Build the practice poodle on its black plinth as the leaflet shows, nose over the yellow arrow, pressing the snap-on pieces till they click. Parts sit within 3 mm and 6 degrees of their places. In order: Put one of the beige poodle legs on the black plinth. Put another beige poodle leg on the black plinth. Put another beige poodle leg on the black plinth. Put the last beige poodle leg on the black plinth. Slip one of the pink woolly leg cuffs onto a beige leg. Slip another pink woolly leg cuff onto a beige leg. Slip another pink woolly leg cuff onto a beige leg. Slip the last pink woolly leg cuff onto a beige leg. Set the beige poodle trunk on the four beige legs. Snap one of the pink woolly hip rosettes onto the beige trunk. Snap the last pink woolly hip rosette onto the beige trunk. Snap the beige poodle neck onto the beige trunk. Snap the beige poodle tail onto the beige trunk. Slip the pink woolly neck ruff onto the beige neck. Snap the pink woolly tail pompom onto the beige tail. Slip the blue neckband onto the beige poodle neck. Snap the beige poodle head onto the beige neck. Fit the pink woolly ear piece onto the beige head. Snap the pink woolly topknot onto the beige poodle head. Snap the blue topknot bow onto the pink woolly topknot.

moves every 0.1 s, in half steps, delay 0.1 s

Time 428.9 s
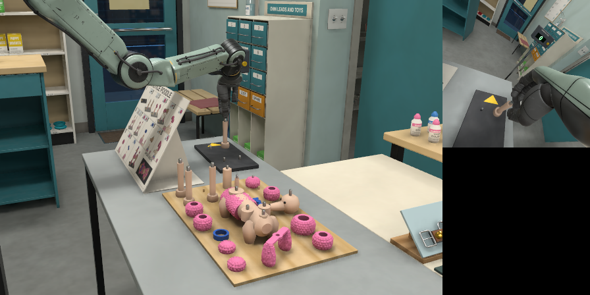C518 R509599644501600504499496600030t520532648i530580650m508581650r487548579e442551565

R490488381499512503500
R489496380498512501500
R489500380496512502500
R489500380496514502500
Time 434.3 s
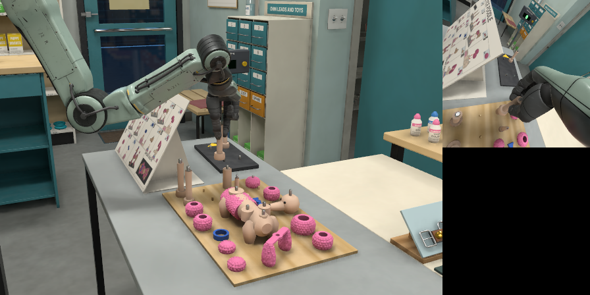C518 R505591557501600499524501597009t520540648i531569650m508567650r486550570e425569528

R531484611500478500500r500502499
R532502613502476499500
R531520611502476499500
R531534607502478499500
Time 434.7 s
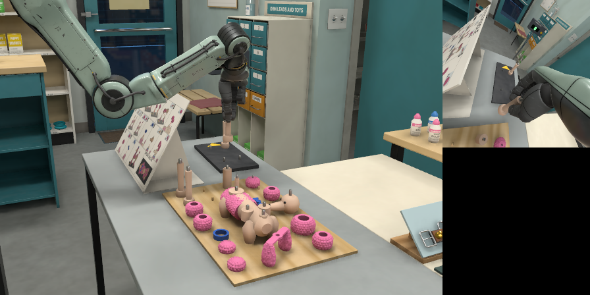C518 R512587582500600498506502600009t520540648i531569650m508567650r486552568e438562538

R528544600504480498500
R526550591504482498500
R522554582503484497500
R518556569503488497500
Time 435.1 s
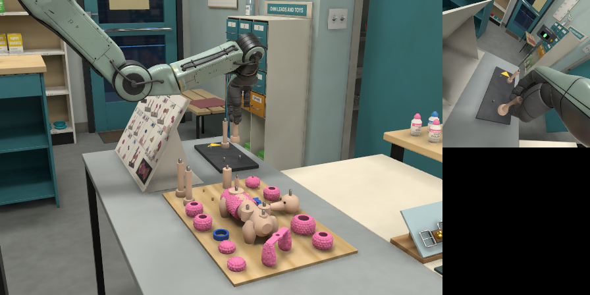C518 R518596604499600499490501599009t520540648i531569650m508567650r486552568e447554549

R515556552501490497500
R510548531501494497500
R505534511502496499500
R503518501
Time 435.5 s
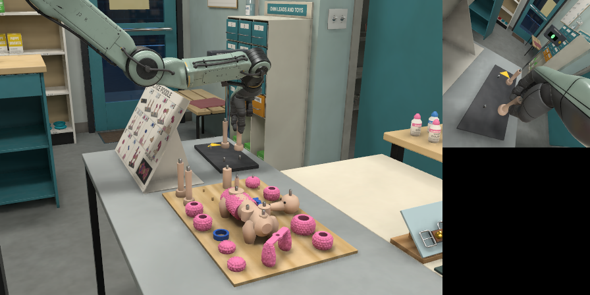C518 R522607617500600499481501598009t520540648i531569650m508567650r486552568e453546556

hold
hold
R499502498503500497500
R501504497
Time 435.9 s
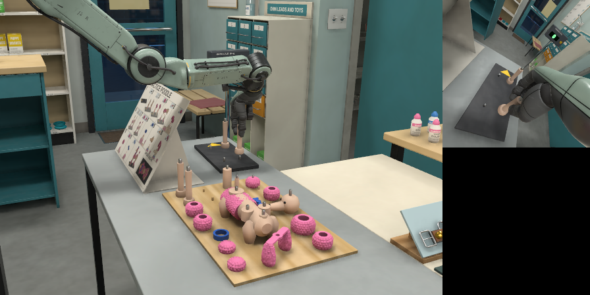C518 R522609617500600499481501598009t520540648i531569650m508567650r486552568e454545556

R501504497504500498500
R501504497t501509498m500496499r500500499
R501508497
R500510500502502499500t500507498i499496499m500497499
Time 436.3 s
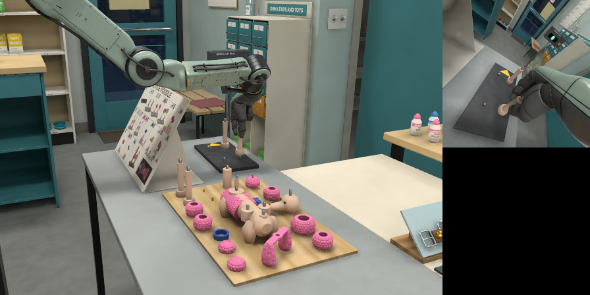C518 R522610617502600502480499598009t520540648i531569650m508567650r486552568e453547555

R500512500
R499512498
R500512500
R500512500
